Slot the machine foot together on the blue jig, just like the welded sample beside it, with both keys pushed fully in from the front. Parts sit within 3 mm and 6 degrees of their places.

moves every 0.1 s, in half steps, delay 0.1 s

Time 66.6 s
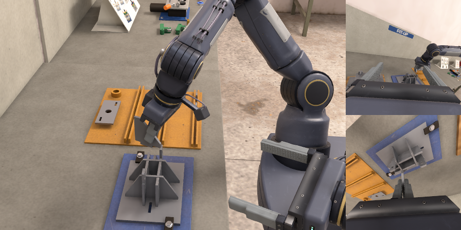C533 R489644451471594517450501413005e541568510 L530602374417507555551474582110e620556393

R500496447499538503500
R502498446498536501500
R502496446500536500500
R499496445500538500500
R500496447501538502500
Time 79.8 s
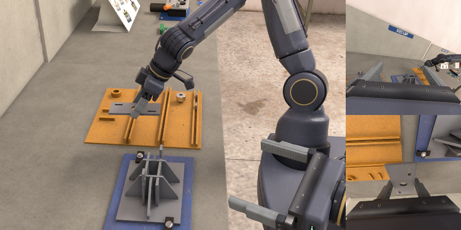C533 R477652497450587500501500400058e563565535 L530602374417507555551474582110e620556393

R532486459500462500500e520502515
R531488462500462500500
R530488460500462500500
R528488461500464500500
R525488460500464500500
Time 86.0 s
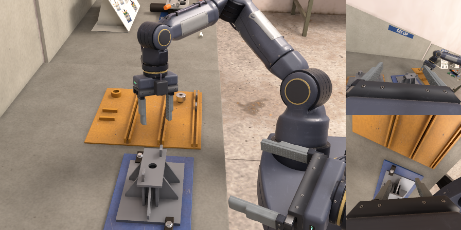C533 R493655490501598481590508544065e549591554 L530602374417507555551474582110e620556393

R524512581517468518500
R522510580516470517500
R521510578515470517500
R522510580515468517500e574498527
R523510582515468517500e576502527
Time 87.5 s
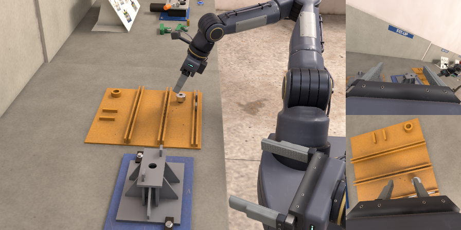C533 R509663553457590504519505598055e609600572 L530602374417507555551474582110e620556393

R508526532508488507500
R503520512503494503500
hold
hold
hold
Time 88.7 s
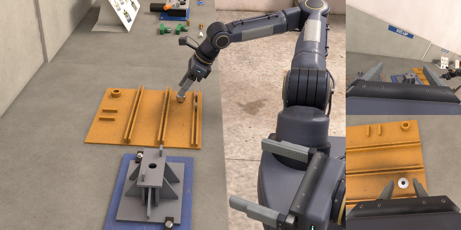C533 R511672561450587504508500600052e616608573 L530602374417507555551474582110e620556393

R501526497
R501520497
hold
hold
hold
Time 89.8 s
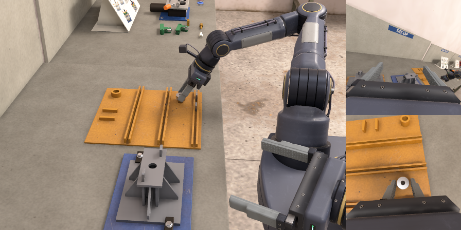C533 R511677561450586504508500600033e615612574 L530602374417507555551474582110e620555393

hold
hold
R499486498
R499464494
R499438483
R498416468e500456485
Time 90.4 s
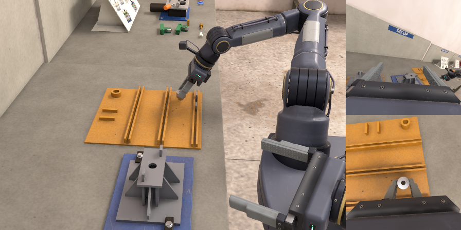C533 R511673560450586504508500600033e616609574 L530602374417507555551474582110e620555393

R496408453e492452484
R493410442e485450483
R488428426
R482452409
R477472398
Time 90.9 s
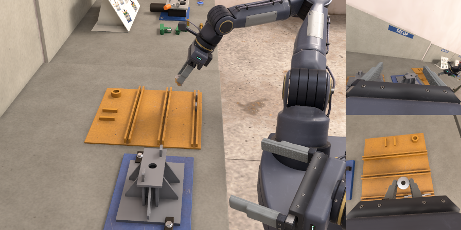C533 R509652546450586504508500600033e613596569 L530602374417507555551474582110e620556393

R476484396
R477490394
R477490394
R478490396
R479490393e414460461
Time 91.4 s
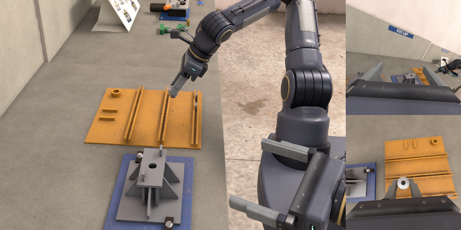C533 R503649518450586505508500600033e595581563 L530602374417507555551474582110e620556393

R479490393e407470461
R477488394e404480459
R477488394500498500500e398490457
R476490392e396502456
R478490391e395508449
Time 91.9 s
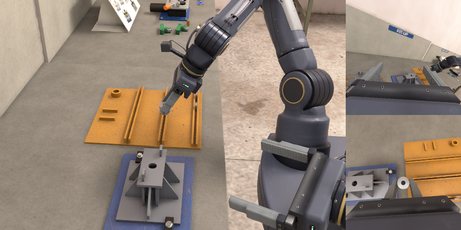C533 R497647491450587505508499600033e571574552 L530602374417507555551474582110e620555393

R480490395e401510442
R483490391e405512434
R485492392e413512426
R489496395e422514422
R493498393e430514416
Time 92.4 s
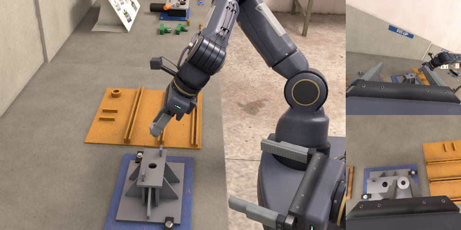C533 R492645463450587504508499600033e544577535 L530602374417507555551474582110e620556393

R496514409
R499536450
R502546479
R503534497
R503516501
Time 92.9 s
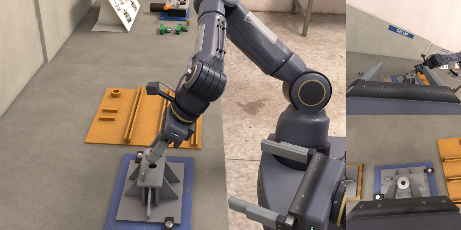C533 R490652447450586504508500600033e531581519 L530602374417507555551474582110e620556393

hold
hold
R503498501
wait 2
R500500500
R500504500
R502506499
R503508501
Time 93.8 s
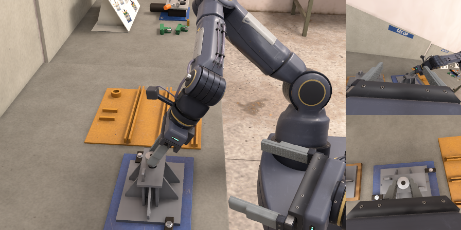C533 R490655447450587504508500600033e530582519 L530602374417507555551474582110e620556393

R503512501
R503514501
R503512501
R503508501
Re494508501
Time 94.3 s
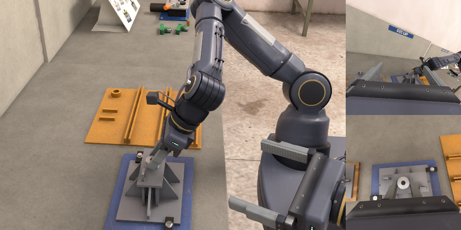C533 R490658447450587504508500600033e529583519 L530602374417507555551474582110e620556393

R503502501501500497500
hold
hold
R503502501500500500500
hold
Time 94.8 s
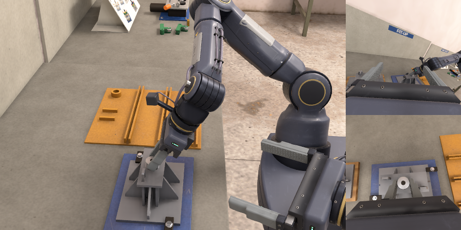C533 R490658447450587504508499600033e528584519 L530602374417507555551474582110e620555393

hold
R503502501499500498510
R503502501499500498507
hold
hold
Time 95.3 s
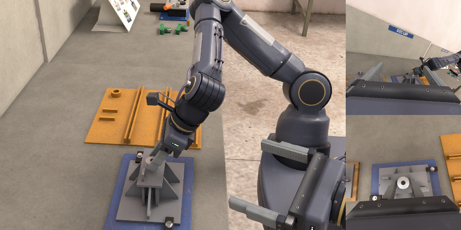C533 R490658447450587504508500600040e528584519 L530602374417507555551474582110e620555393

R509486500
R522464501
R534454515500506500500
R539460541500520500500
R537476566500530500497e542470529
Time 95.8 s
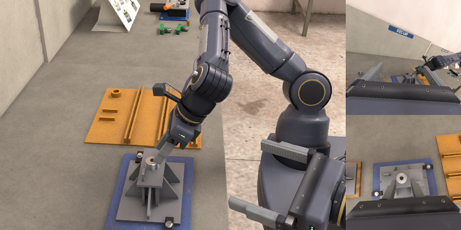C533 R496651451451587507514500599040e534578521 L530602374417507555551474582110e620555393

R535490581500536500500e543476535
R534498588502538499500e543478535
R532502589502540499500e545478534
R530506588502540499496e546480532
R527508587500538500500e547482531
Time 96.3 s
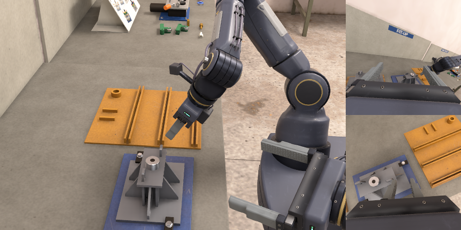C533 R504650471455587522543500590032e543573529 L530602374417507555551474582110e620555393

R525512588500538500500e547484529
R525516588500538500500e545488526
R524518586502538499497e541490523
R523520588502540499500e541490521
R522520587500538500500e540492519
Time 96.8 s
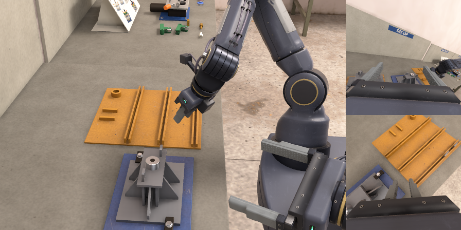C533 R510654494465587536572500570030e556569537 L530602374417507555551474582110e620556393

R522520587500538500500e540492519
R523520584500538500496e536494516
R524520586502540499500e535494515
R524520586502540499500e535496513
R524520586501540502500e532496512
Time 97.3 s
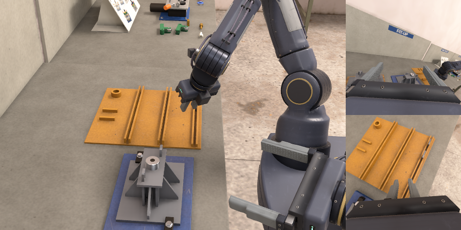C533 R516660516480587546591499540026e566567542 L530602374417507555551474582110e620555393

R523520584501538502497e528498513
R523520584500538500500
R523520584500538500500
R523518584500538500500
R521522570502532499500
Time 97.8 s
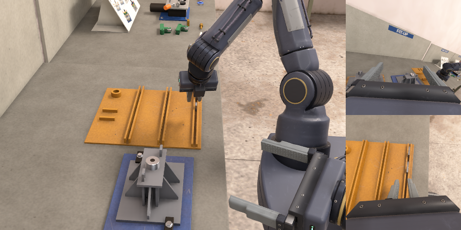C533 R522666539497587549600500506023e574567545 L530602374417507555551474582110e620555393

R514530544502522499500
R507528521500510500497
R503516507
hold
hold
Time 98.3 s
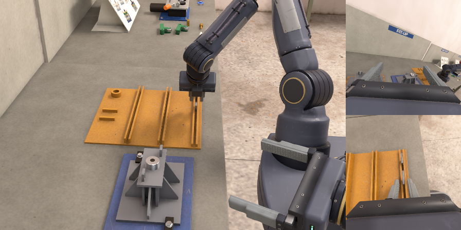C533 R524671547504587549600500492023e573570548 L530602374417507555551474582110e620555393

hold
hold
hold
R502514499501502502500
R502530499502502504500e481524520
R500534500
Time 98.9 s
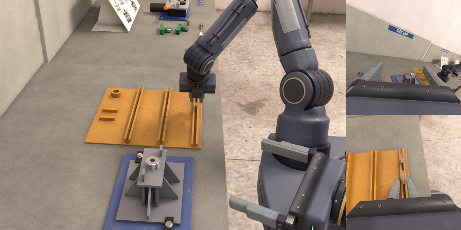C533 R524673547504587550600500492020e572570549 L530602374417507555551474582110e620555393

R500526500
R500512500
R501504497
hold
R502498499500500500480
hold
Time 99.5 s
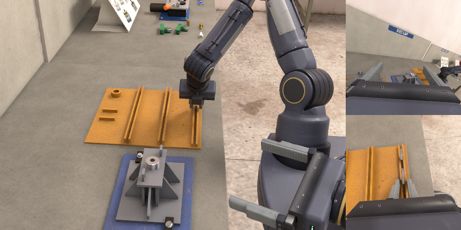C533 R524678547503586550600501492020e569575552 L530602374417507555551474582110e620555393

hold
hold
hold
hold
R499496498500498500500
R499476494500496500500
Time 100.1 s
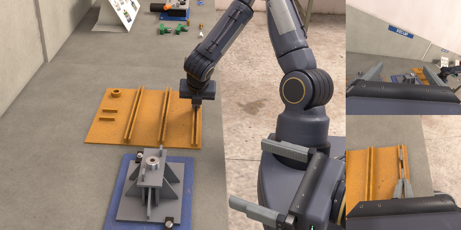C533 R524678547503587550600501492005e569575552 L530602374417507555551474582110e620555393

R500452485500492500500
R496428462500478500500
R491420442500466500500
R490422430500462500500
R486430423500462500500
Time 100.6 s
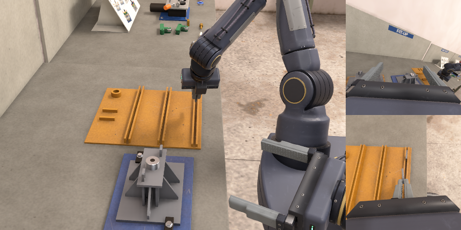C533 R523663538494586550599501510005e577565544 L530602374417507555551474582110e620555393

R483448411500460500500e513484476
R480466404499462498500
R475478399499462498500
R474482391500460500500
R474486391500460500500
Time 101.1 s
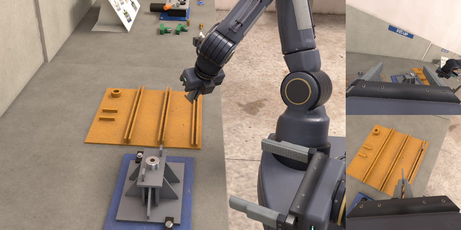C533 R517652514477586545590500544005e577562538 L530602374417507555551474582110e620556393

R476486390500460500500e420524493
R475486388500460500500
R474486391500462500500
R475486388500460500500
R476486390498460501500e431522459
